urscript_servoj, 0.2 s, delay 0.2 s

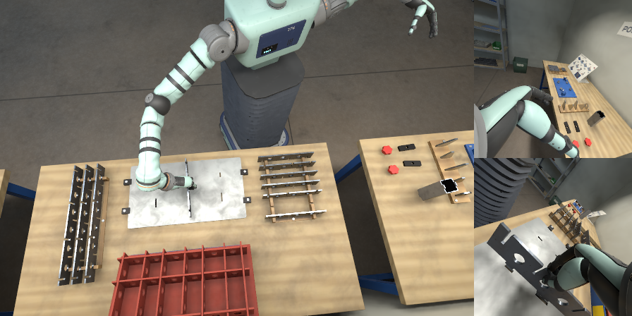R joints 19 67 5 66 137 -114 -47, 415 -532 72, 0 0 -100, 34 94 0, 1, tips 13 32 104, 18 45 106, 3 46 105. L joints -19 96 73 140 -141 119 -74, 361 364 418, 77 -32 -55, -22 -95 24, 81, tips 13 10 103, 18 -89 104, 3 -89 105. Torso joints 250. Base. Camera 737 -469 1069, -33 15 -93, 41 91 0
servoj([0.3240, 1.1653, 0.0934, 1.1603, 2.3921, -1.9925, -0.8289]) # right
rq_move(253) # right
set_thumb([0.013, 0.032, 0.104]) # right
set_index([0.018, 0.045, 0.106]) # right
set_middle([0.003, 0.046, 0.105]) # right
servoj([-0.3328, 1.6705, 1.2657, 2.4390, -2.4613, 2.0752, -1.2834]) # left
rq_move(0) # left
set_thumb([0.013, 0.010, 0.103]) # left
set_index([0.018, -0.089, 0.104]) # left
set_middle([0.003, -0.089, 0.105]) # left
set_torso([0.250])
set_base([0.000, 0.000, 0.0000])

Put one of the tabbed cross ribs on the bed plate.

servoj([0.3180, 1.1602, 0.0992, 1.1541, 2.3753, -1.9735, -0.8281]) # right
rq_move(255) # right
set_thumb([0.016, 0.045, 0.099]) # right
set_index([0.017, 0.035, 0.102]) # right
set_middle([0.003, 0.042, 0.103]) # right
servoj([-0.3331, 1.6685, 1.2659, 2.4394, -2.4617, 2.0751, -1.2846]) # left
set_base([0.000, 0.000, 0.0001])
